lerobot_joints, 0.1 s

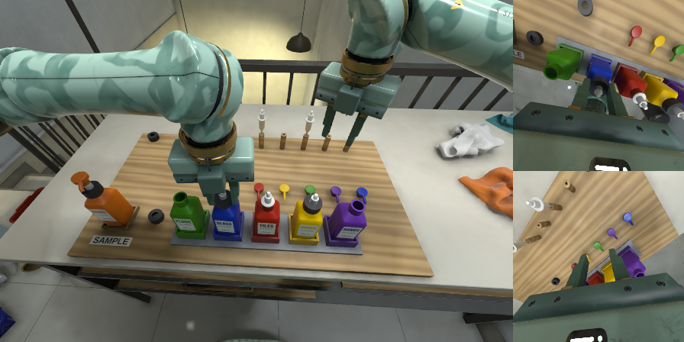R joints 108 34 -80 100 -132 129 53, 513 -149 196, 3 -3 -100, -54 -84 1, 38. L joints 106 27 -84 123 136 -117 -41, 386 69 153, 0 0 -100, 7 -100 0, 31. Torso joints 235. Base. Head 2 50. Camera 188 2 464, 64 2 -77, 4 -100 0
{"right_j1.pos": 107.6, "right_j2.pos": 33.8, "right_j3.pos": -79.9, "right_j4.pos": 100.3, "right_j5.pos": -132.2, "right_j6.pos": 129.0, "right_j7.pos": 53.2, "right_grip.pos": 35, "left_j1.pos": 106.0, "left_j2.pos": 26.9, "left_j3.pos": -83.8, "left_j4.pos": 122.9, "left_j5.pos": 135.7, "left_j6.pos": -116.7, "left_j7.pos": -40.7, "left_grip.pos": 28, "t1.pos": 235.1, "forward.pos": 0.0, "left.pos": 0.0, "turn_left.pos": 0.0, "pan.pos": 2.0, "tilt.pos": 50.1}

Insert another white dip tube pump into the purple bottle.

{"right_j1.pos": 108.3, "right_j2.pos": 26.2, "right_j3.pos": -82.7, "right_j4.pos": 81.1, "right_j5.pos": -131.7, "right_j6.pos": 125.1, "right_j7.pos": 43.0, "right_grip.pos": 32, "left_j1.pos": 99.8, "left_j2.pos": 26.1, "left_j3.pos": -78.2, "left_j4.pos": 122.9, "left_j5.pos": 137.4, "left_j6.pos": -124.9, "left_j7.pos": -64.5, "left_grip.pos": 19, "t1.pos": 236.4, "forward.pos": 0.1, "left.pos": -0.1, "turn_left.pos": 0.0, "pan.pos": 2.0, "tilt.pos": 50.1}
